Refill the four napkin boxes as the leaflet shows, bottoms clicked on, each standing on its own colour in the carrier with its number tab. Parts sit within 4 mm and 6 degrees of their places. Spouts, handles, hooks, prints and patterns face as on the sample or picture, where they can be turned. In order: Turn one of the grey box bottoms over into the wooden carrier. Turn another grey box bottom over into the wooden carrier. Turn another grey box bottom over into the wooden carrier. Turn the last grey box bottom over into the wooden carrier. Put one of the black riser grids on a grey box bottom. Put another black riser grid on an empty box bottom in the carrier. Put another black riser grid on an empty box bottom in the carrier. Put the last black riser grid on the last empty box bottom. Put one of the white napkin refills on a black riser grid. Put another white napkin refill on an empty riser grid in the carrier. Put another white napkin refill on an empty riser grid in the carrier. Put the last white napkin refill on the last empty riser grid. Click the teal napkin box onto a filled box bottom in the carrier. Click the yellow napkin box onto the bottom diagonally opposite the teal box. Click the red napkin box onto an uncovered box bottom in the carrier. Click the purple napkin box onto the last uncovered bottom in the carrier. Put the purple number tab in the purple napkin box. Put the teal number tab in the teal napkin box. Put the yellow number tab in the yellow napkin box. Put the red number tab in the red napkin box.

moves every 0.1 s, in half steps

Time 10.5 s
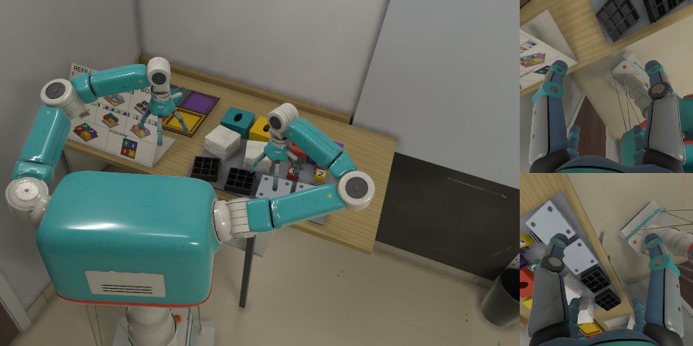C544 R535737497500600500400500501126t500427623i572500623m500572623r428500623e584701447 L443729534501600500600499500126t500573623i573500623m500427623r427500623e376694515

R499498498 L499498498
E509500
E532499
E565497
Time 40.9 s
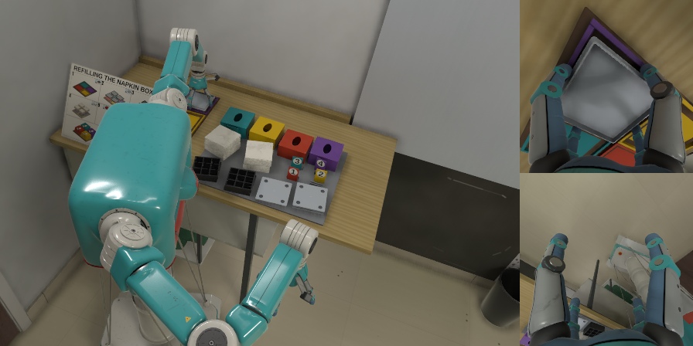C544 R541743397500600501410500545126t500427623i573500623m500573623r428500624e499703340 L458793668500600499589499455120t500567624i567500624m500433624r432500623e452693613

R560550481500522500500 L500478500t500503500i503500500m500497500r497500500
R574560479500528500500 L500456500t500504500i504500500m500496500r497500500
R579564476500530500500 L501430498500502500500t500504500r497500500
R580566475498530499500 L508422486500508500500i502500500m500497500
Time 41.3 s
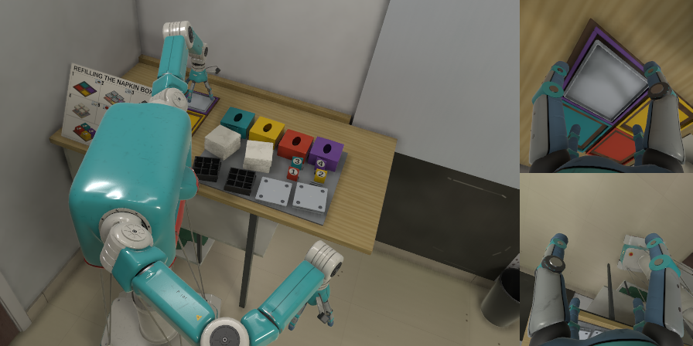C544 R558757392499600501422499563126t500427623i573500623m500573623r428500624e504710344 L459782667500600500588500453126t500572624i571500623m500429623r428500623e447687611

R579566476498530499500 L517424468500516500500t500502499i501500500r499500500e457438478
R578564478500528500500 L530438448500526500500i501500500e461440475
R576560479501526498500 L541454428500536500500
R559548483499522497500 L550462417498542499500
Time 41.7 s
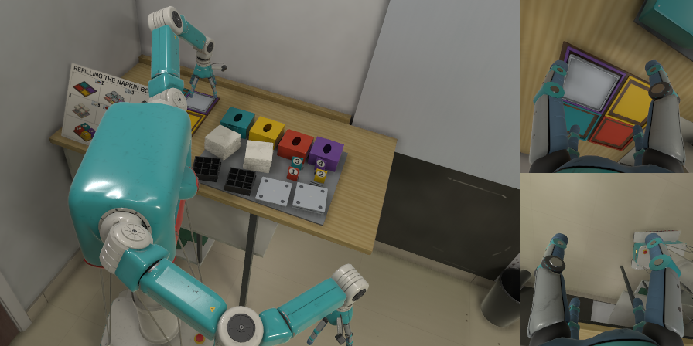C544 R575772387499600501437499577126t500427623i573500623m500573623r428500624e510716354 L467769654500600500576500435126t500573623i573500623m500428623r428500623e437674606

R540530488499516497500 L549464414498544499500
R522514494 L551466413498544499500
R507502499498502499500 L551468413498542499500
L550468415500542500500
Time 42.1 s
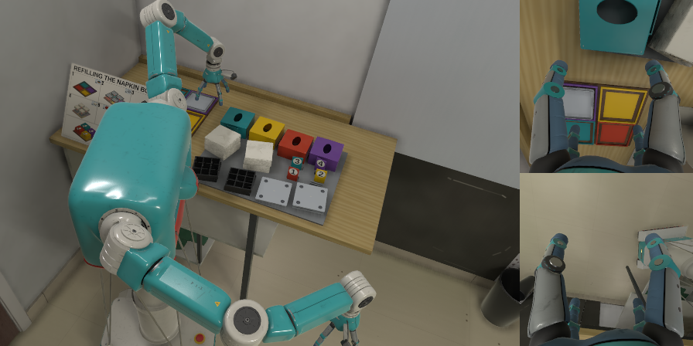C544 R580775386500600500441500581126t500427623i573500623m500573623r428500624e513718359 L478762635500600500550500413126t500573623i573500623m500428624r428500623e433666601

L552466416500544500500
L556466417498544499500
R498498499 L556466417498544499500
L561466421498544499500
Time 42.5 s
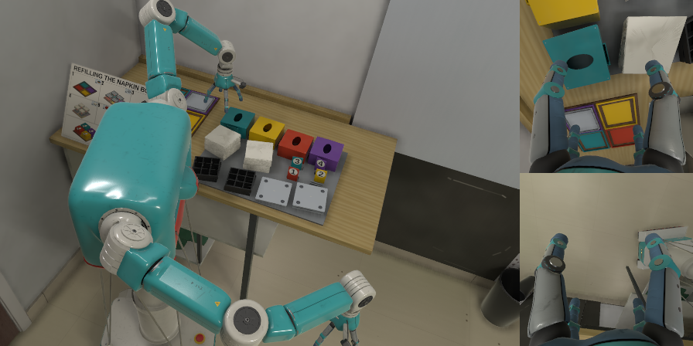C544 R580775386500600500441500581126t500427623i573500623m500573623r428500624e513718359 L491755616500600500518500402126t500573623i573500623m500428624r428500623e432663599

L566466425498544499500
L570468430500544500500
L575468434500542500500
L577468434498542499500
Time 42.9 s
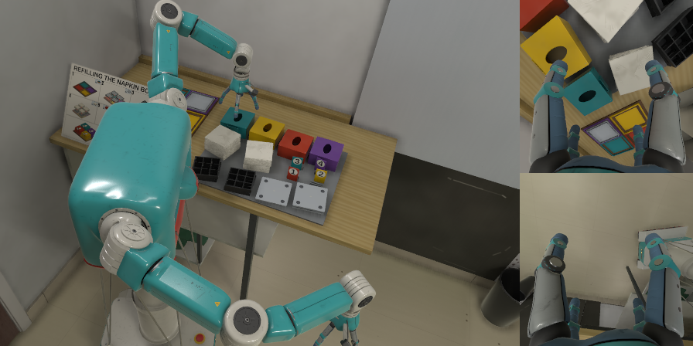C544 R580775385500600500441500581126t500427623i573500623m500573623r428500624e513718359 L507748601500600500484500401126t500573623i573500623m500428624r428500623e438668603

L575468434498544499500
L568468429500544500500
L561468421500544500500
L554468416500544500500
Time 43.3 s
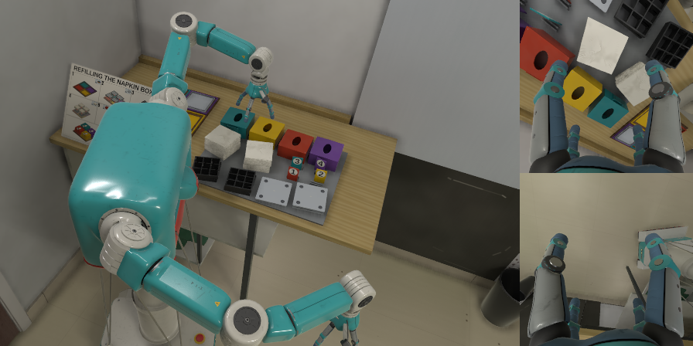C544 R580775386500600500441500581126t500427623i573500623m500573623r428500624e513718359 L522742584499600500452500412126t500573623i573500623m500428624r428500623e453680609

L547470411500544500500
L546470411498544499500e591546494
L545470408498544499500
L541468407501542498500
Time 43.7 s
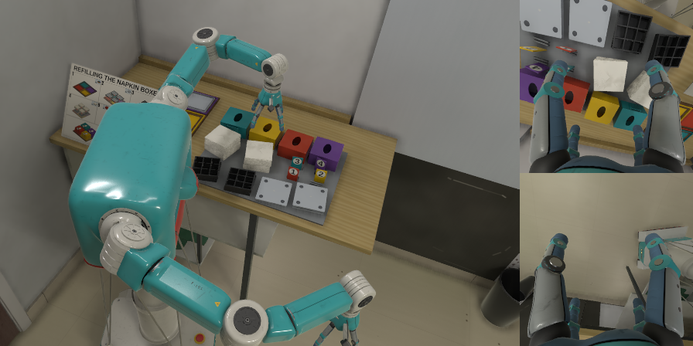C544 R580775385500600500441500581126t500427623i573500623m500573623r428500624e513718359 L532736564499600500425499433126t500573623i573500623m500428624r428500623e473691608

L535468406500542500500
L526468405500544500500
L521466403498544499500e582496449
L518466404498542499500e570472445
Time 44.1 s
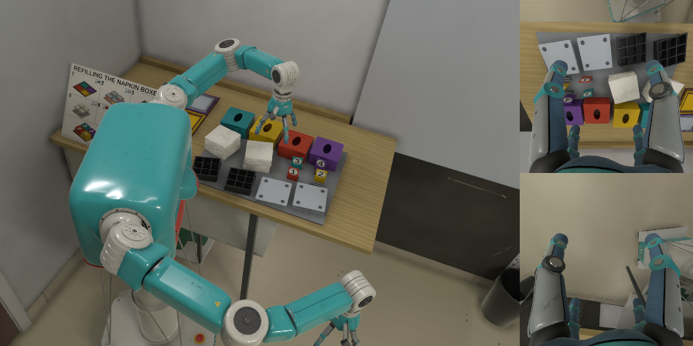C544 R580775386500600500441500581126t500427623i573500623m500573623r428500624e513718359 L539729543499600500408499462126t500573623i573500623m500428624r428500623e494695599

L514468408500540500500e559464446
L510474428500532500500e545472454
L507482451498522499500
L502490475498512499500
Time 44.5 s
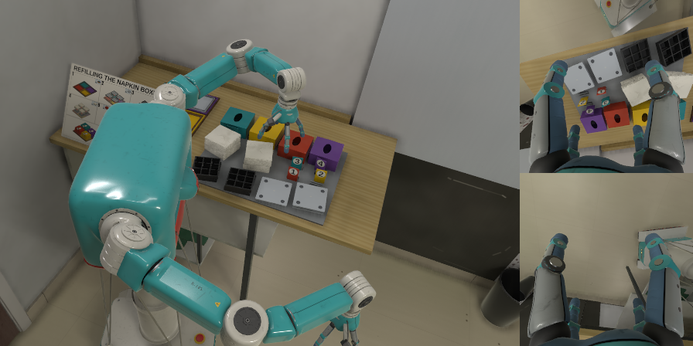C544 R580775385500600500441500581126t500427623i573500623m500573623r428500624e513718359 L541724529499600500402499482126t500573623i573500623m500428624r428500623e504689589

L499494491
L498496499
hold
hold
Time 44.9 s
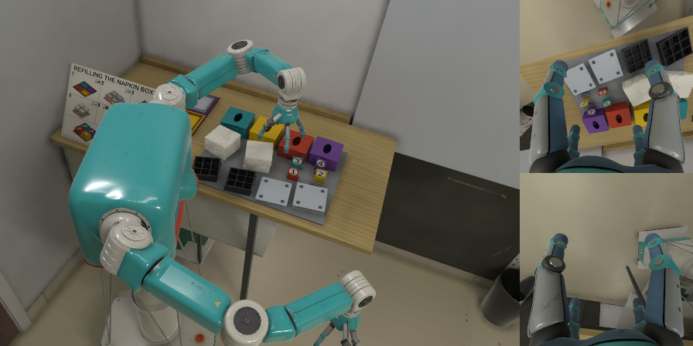C544 R580775386500600500441500581126t500427623i573500623m500573623r428500624e513718359 L541724528499600500401499483126t500573623i573500623m500428624r428500623e505689588

hold
hold
R498496499
hold
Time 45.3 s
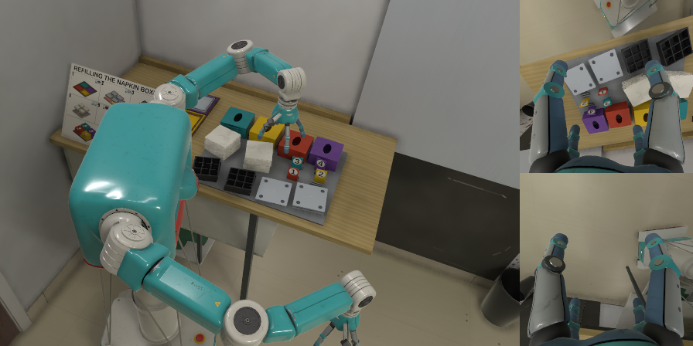C544 R580775385500600500441500581126t500427623i573500623m500573623r428500624e513718359 L541724528499600500401499483126t500573623i573500623m500428624r428500623e505689588

hold
hold
B497500505
B492499517
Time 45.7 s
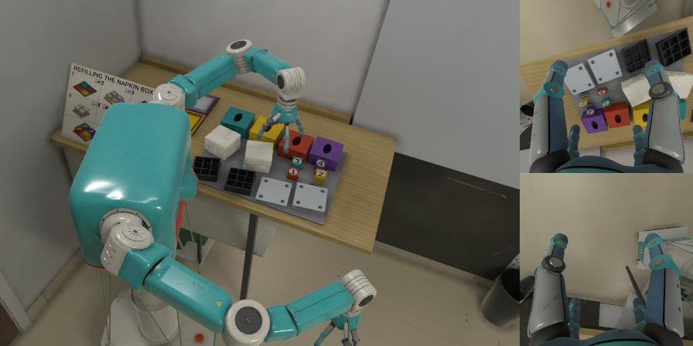C544 R580775387500600500440500580126t500427623i573500623m500573623r428500624e513718359 L540724530499600500402499481126t500573623i573500623m500428624r428500623e504689588

B485500532
B478501543
R497496501 L493496501 B472502553
R499496502 B470503564
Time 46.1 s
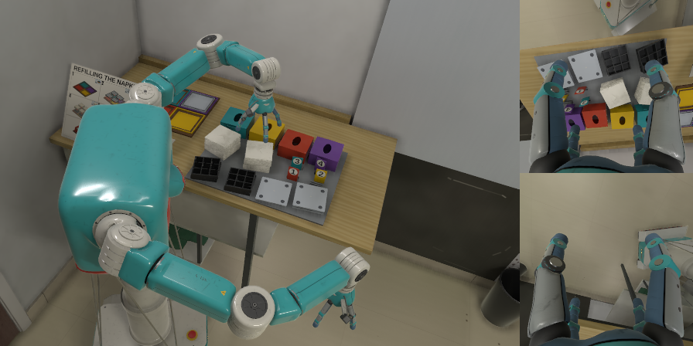C544 R579775405500600500430500571126t500427623i573500623m500573623r428500624e516718367 L519724540500600500405499469126t500573623i573500623m500428624r428500623e479689593

B469505572
R501498503 L502498501 B469506578
R500500500 L500498500 B472507581
B477509578
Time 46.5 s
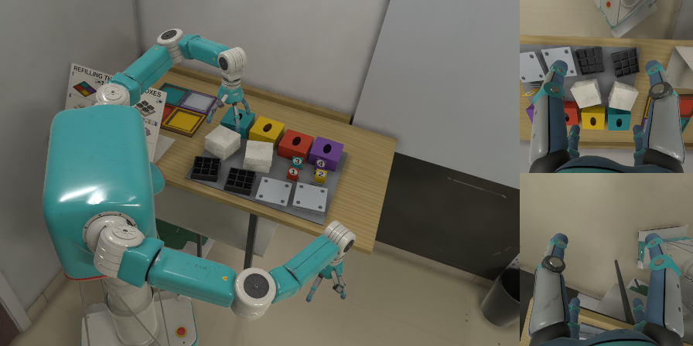C544 R573774425500600500420500560126t500427623i573500623m500573623r428500624e518718379 L494724550500600500411500454126t500573623i573500623m500428624r428500623e446689596

B482510568
B489512554
B496513540
L504500501 B498514532
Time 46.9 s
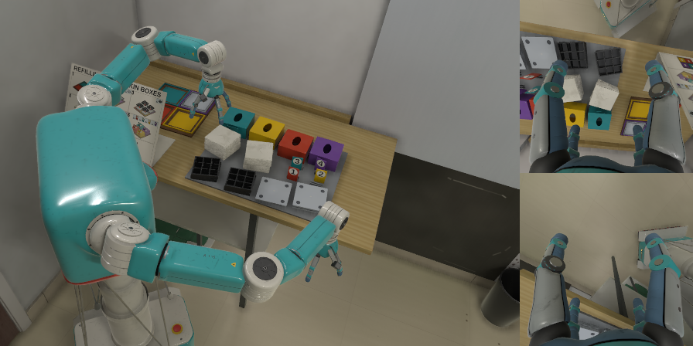C544 R573774442500600500413500550126t500427623i573500623m500573623r428500624e522718390 L480724557500600499417500445126t500573623i573500623m500428624r428500623e424689597

R501500499 B497515533
B497516540
B497517537
B498519520
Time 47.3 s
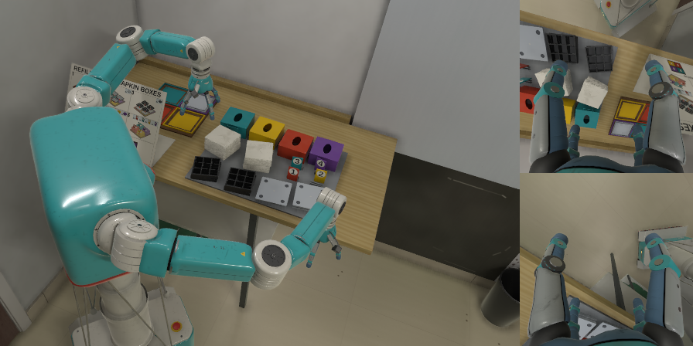C544 R573774454500600500409500542126t500427623i573500623m500573623r428500624e528718398 L471724561500600499422499438126t500573623i573500623m500428624r428500623e411689596

B502520517
B506521524
B510522526
B514524530
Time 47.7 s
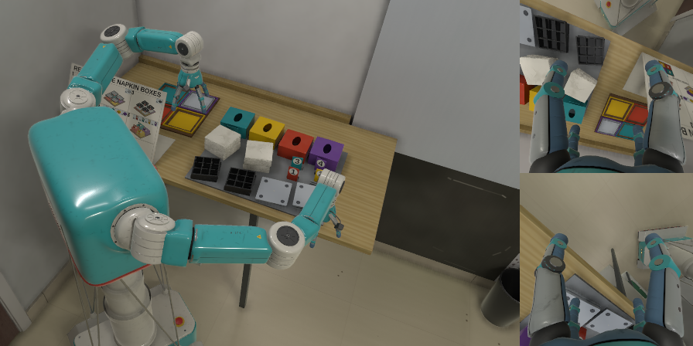C544 R576774476500600500405500530126t500427623i573500623m500573623r428500624e537718413 L461724569500600499431500428126t500573623i573500623m500428624r428500623e398689595

B517525539
B518526544
B517528542
B516530536
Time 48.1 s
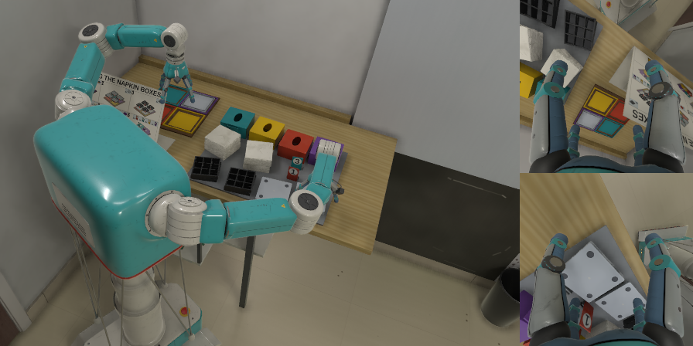C544 R578774512500600500401500511126t500427623i573500623m500573623r428500624e551718441 L447724580500600499446499416126t500573623i573500623m500428624r428500623e380689594

B513532525
B509534512
R499496496 B504536496
hold
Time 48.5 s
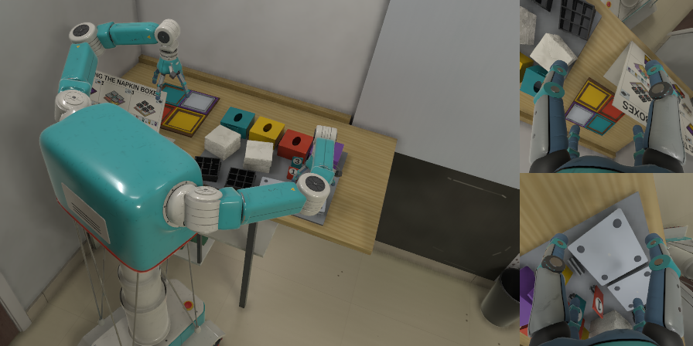C544 R578775525500600499400500505126t500427623i573500623m500573623r428500624e557718457 L443724585500600499451499413126t500573623i573500623m500428624r428500623e372689593

hold
hold
hold
hold
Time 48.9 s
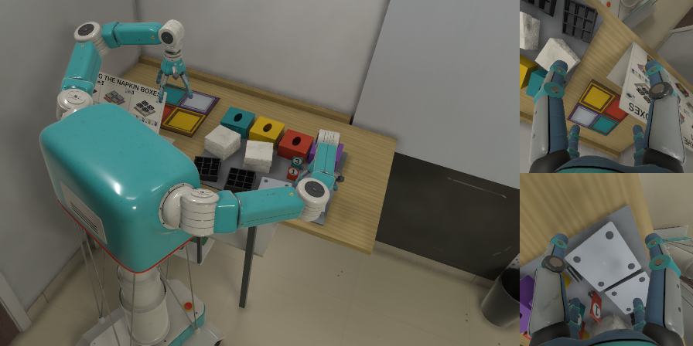C544 R579774521500600500400500507126t500427623i573500623m500573623r428500624e557718453 L445724584500600499449499414126t500573623i573500623m500428624r428500623e377689595

hold
hold
hold
hold
